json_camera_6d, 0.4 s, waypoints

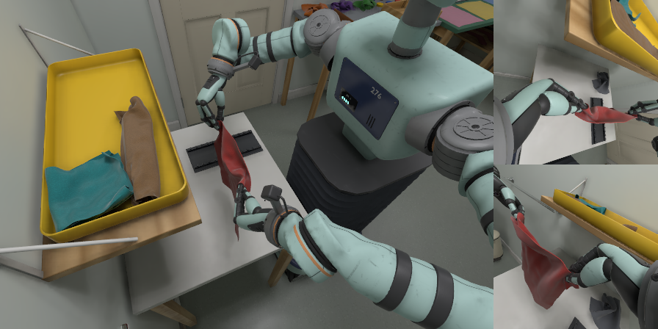R -73 -97 605, 17 84 52, -77 44 -46, 0, tips 13 34 105, 18 41 105, 4 39 106. L -4 50 491, -14 -63 77, 67 -63 -39, 0, tips 13 -44 103, 22 -39 105, 5 -44 107. Base. Camera 709, 3 -59 -80
{"right": {"position": [-0.073, -0.097, 0.605], "rotation": [0.613, 0.322, -0.722, -0.772, 0.442, -0.458], "gripper": 0.000, "thumb": [0.013, 0.034, 0.105], "index": [0.018, 0.041, 0.105], "middle": [0.004, 0.039, 0.106]}, "left": {"position": [-0.004, 0.050, 0.491], "rotation": [-0.726, -0.465, -0.507, 0.675, -0.626, -0.391], "gripper": 0.000, "thumb": [0.013, -0.044, 0.103], "index": [0.022, -0.039, 0.105], "middle": [0.005, -0.044, 0.107]}, "base": [0.000, 0.000, 0.000]}

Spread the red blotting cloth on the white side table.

{"right": {"position": [-0.073, -0.097, 0.605], "rotation": [0.613, 0.322, -0.721, -0.771, 0.442, -0.458], "gripper": 0.000, "thumb": [0.015, 0.054, 0.096], "index": [0.016, 0.028, 0.099], "middle": [0.004, 0.032, 0.101]}, "left": {"position": [-0.004, 0.050, 0.491], "rotation": [-0.725, -0.465, -0.507, 0.675, -0.626, -0.391], "gripper": 0.000, "thumb": [0.015, -0.061, 0.095], "index": [0.016, -0.030, 0.100], "middle": [0.004, -0.034, 0.102]}, "base": [0.000, 0.000, 0.000]}
